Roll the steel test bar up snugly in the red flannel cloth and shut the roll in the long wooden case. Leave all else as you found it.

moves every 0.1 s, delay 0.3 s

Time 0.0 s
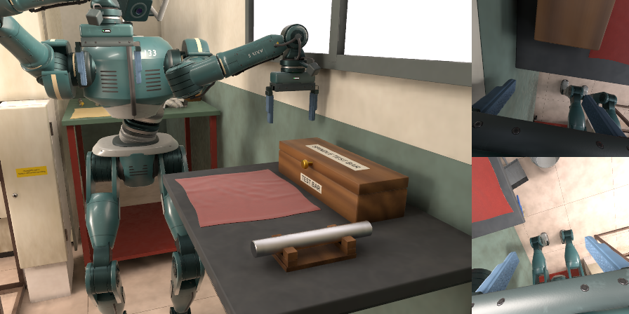C517 R427524484500600500404500473110e353482494 L536555515500600500403500474110e466525512

hold
B501498502
B503493506
B506485513
B509478519
B511473523
B513470525
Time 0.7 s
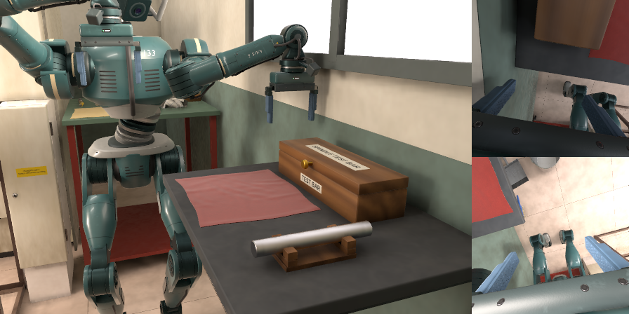C517 R426524483500600500404500471110e353482490 L535555515500600500404500473110e465525511

B514468527
B514469528
B513471526
B511474523
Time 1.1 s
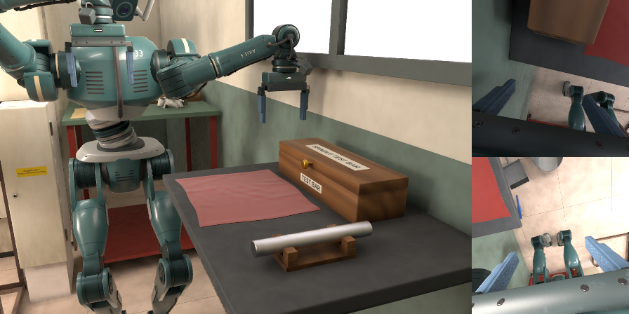C517 R423524475500600500407500464110e349482477 L529555516500600500406500465110e460525506

B509479519
B506485513
B503492507
B501498503
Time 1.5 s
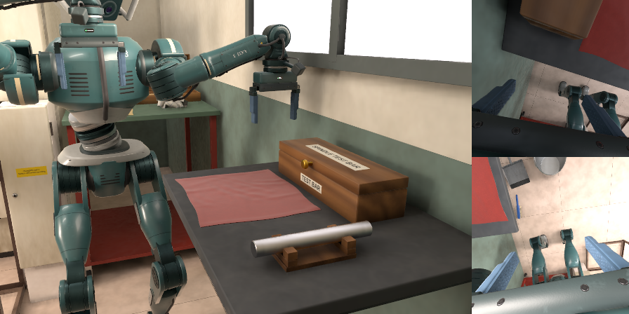C517 R421524468500600500410500457110e347482465 L524555516500600500409500458110e455525502

B501498505
B501495511
B502491518
B504488524
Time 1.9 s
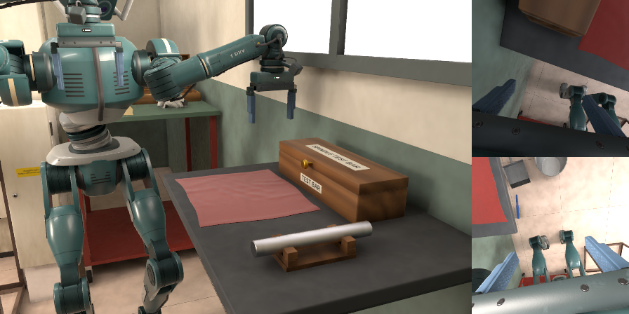C517 R421524467500600500410500456110e348482462 L524555517500600500410500457110e455525501

B505485530
B505482536
B506479541
B507477546
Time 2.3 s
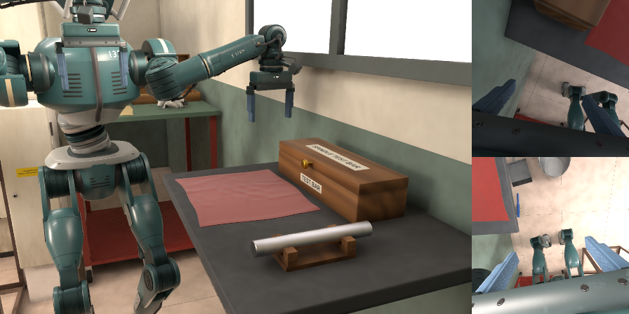C517 R424524466500600500414500449110e351482456 L523555524500600500413500450110e455525503

B508475550
B509473555
B510471559
B510470563
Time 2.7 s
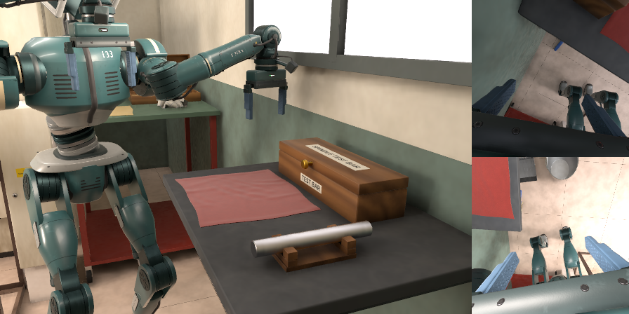C517 R430524465500600500422500438110e359482445 L520555536500600500421500439110e456525506

B511468567
B512466570
B512465572
B512464574
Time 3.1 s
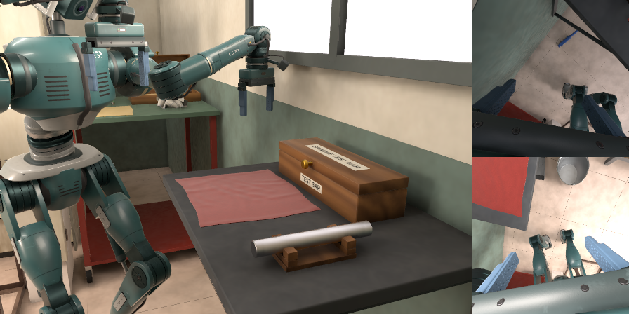C517 R439524465500600500435500424110e373482431 L513555552500600500434500424110e456525510

B512464576
B513463577
B513462578
B513462578
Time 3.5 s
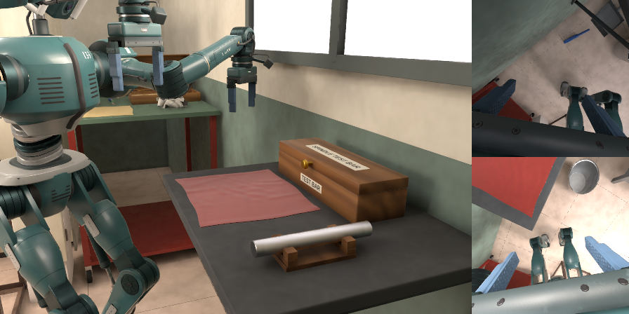C517 R449524467500600500454500411110e393482419 L501555568500600500453500412110e455525515

B513463576
B513463576
B513464575
B512465574
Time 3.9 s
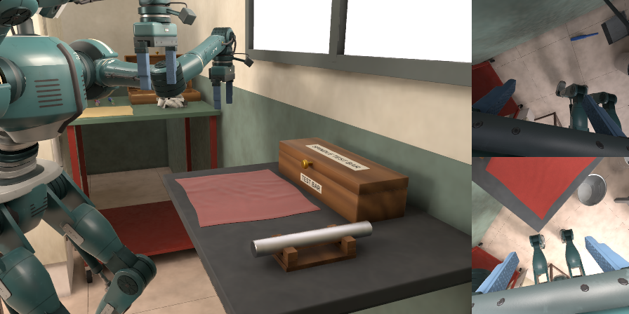C517 R459524471500600500477500403110e416482412 L485555582500600500476500403110e454525519

B512466571
B511466569
B511468566
B510470562
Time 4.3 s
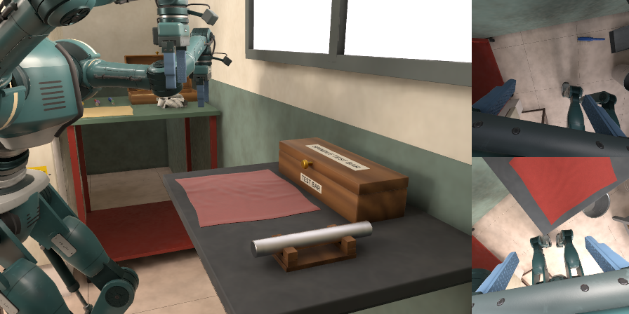C517 R467524478500600500500500400110e438482410 L467555592500600500499500400110e451525523

B509472558
B508474553
B508476548
B507479544
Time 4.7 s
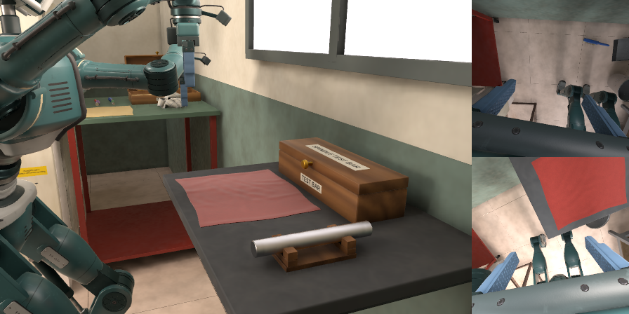C517 R473524485500600500519500402110e458482412 L451555596500600500518500402110e448525526

B506481539
B505484533
B504487527
B503490521
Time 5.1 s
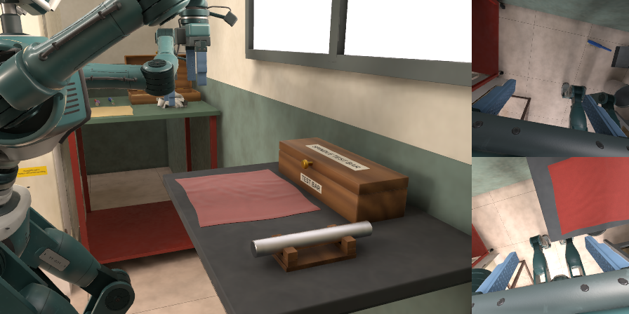C517 R476524490500600500533500406110e471482416 L438555598500600500532500405110e445525528

B502492515
B501495509
hold
hold
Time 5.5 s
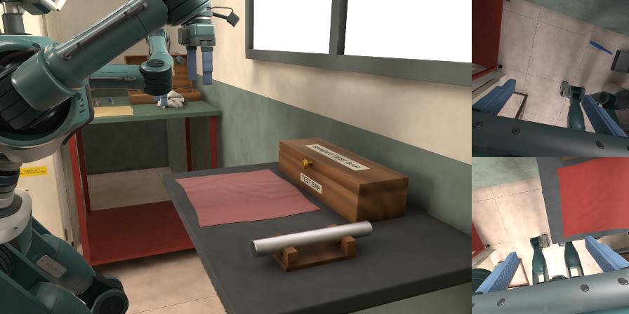C517 R477524493500600500539500408110e477482419 L432555598500600500538500408110e444525528

R502502498500500499491
R515510488503500494500
R529519477505501488483
R534522472506501485500
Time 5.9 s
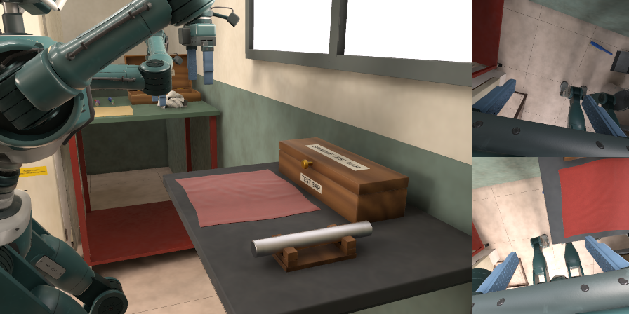C517 R477525493501600500540500408108e478482419 L432555598500600500539500408110e444525528

R534522472506501485489
R534522472506501485500
R534522471506501485490e496514461
R533522471506501485500
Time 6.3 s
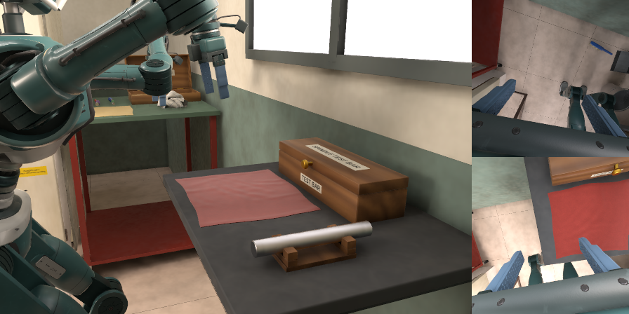C517 R491534481521597508538500408082e479488402 L432555598500600500539500408110e444525528

R534521472506501485490
R534521472505501485500
R533521472505502485490
R533521471506502485500
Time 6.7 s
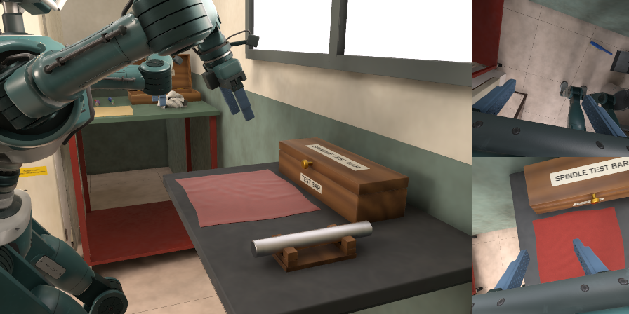C517 R507544469543589517537500407064e477496385 L432555598500600500539500408110e444525528

R533520471506501485490
R533520471506501485500
R531519473506501486500
R519512484503500491500
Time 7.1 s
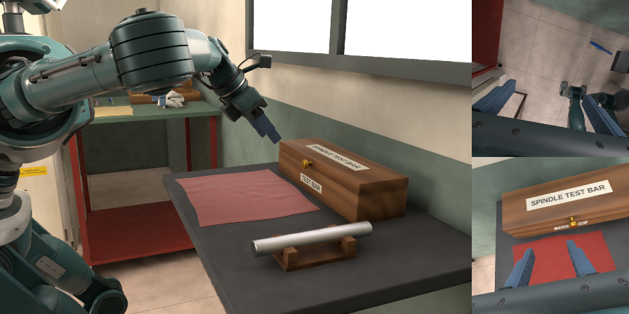C517 R521553456562575523534500406045e472507370 L432555598500600500539500408110e444525528

R506504495
hold
hold
R510508503500501500497
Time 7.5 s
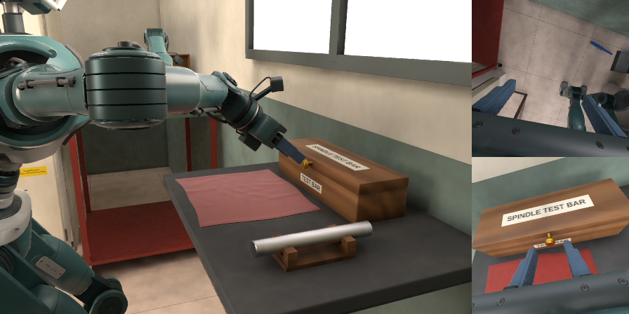C517 R530558449572564526534500406044e468514363 L432555598500600500539500408110e444525528

R518516507e511497513
R516516507500500500497e509499510
R511509504e505501505
R505504501500500500497
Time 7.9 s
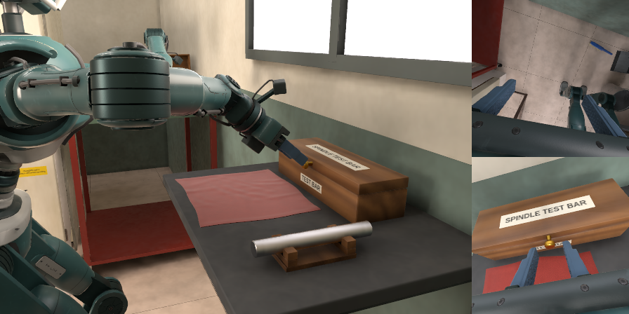C517 R534562450572564525533500406041e470513366 L432555597500600500539500408110e444526528

hold
R500500500500500500497
hold
R500500500500500500497
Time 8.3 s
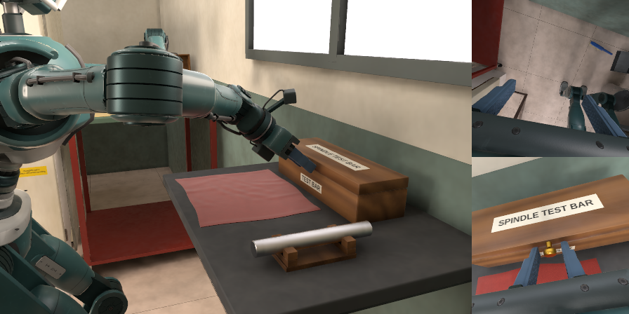C517 R537564451572564526533500406035e472513368 L432555598500600500539500408110e444525528

hold
R500500500500500500497
hold
R500500500500500500497
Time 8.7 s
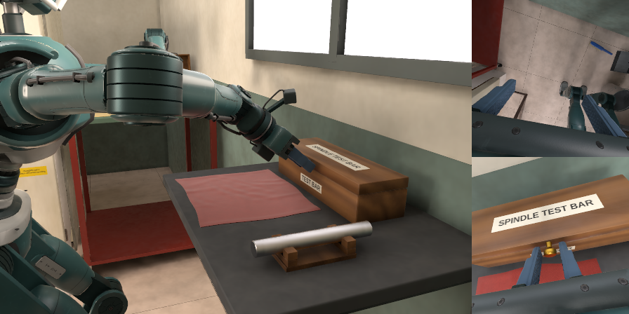C517 R537564451572564526533500406029e472514368 L432555598500600500539500408110e444525528

hold
R500500500500500500497
hold
R500500500500500500497
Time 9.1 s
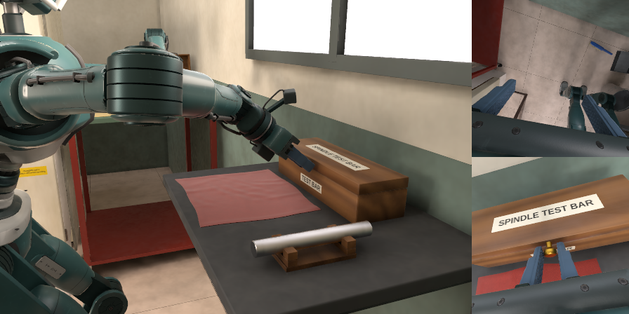C517 R537564451572564526533500406023e472514368 L432555598500600500539500408110e444525528

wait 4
R501495500
R502488500
R504480501
R507475502
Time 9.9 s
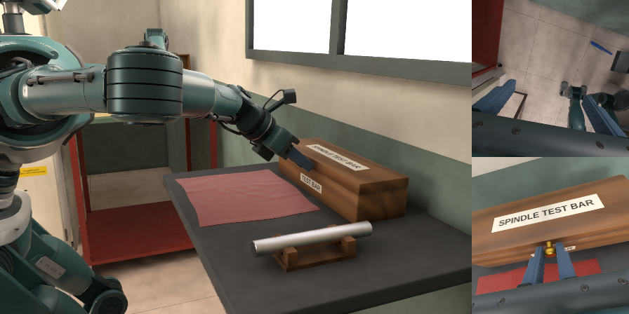C517 R537564451572564526534500406020e472513368 L432555598500600500539500408110e444525528

R512470504
R517468506
R523468509
R528470510
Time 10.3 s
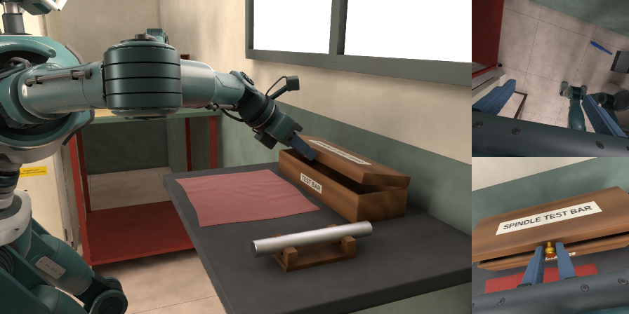C517 R539555452572564526534500406020e472510369 L432555598500600500539500408110e444525528

R532475512
R534481513e511488524
R535487513
R534494512
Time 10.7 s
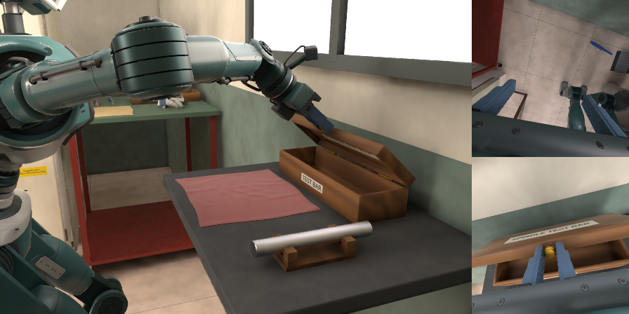C517 R550541456572565526534500406020e476505377 L432555598500600500539500408110e444525528

R530498511
R525502509
R519504508
R514504506
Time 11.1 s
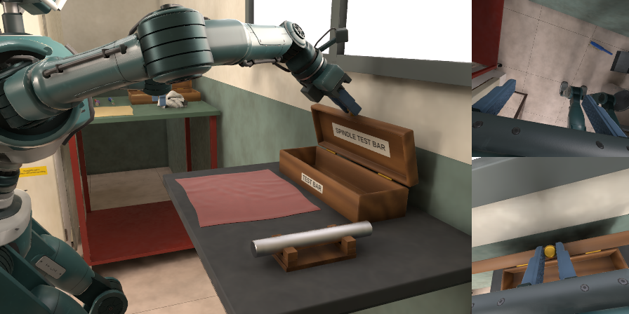C517 R565536461572565526534500406020e481502388 L432555598500600500539500408110e444525528

R507503503
hold
hold
R500499500
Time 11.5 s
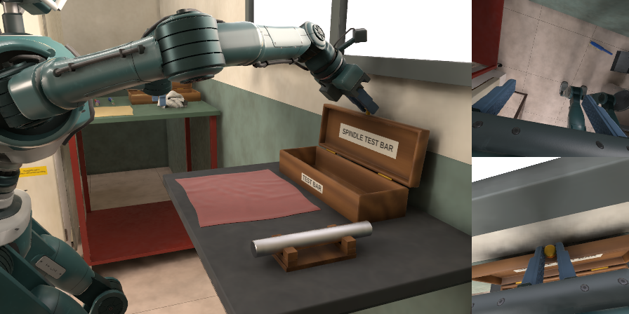C517 R573537464572564526534500406020e483503394 L432555597500600500539500408110e444525528

hold
hold
hold
R500500500500500500516
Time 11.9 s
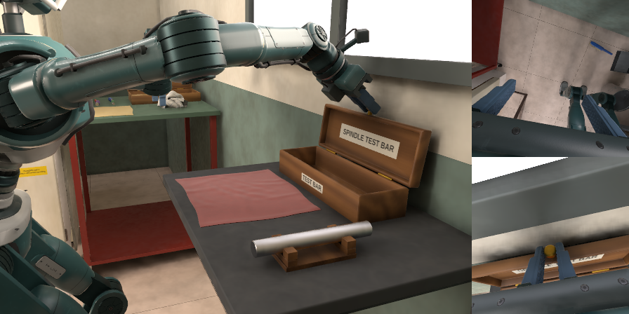C517 R573537464572565526534500406020e483503394 L432555598500600500539500408110e444525528

hold
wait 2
R499500499500500500506
R488496496
R474491490500500500503
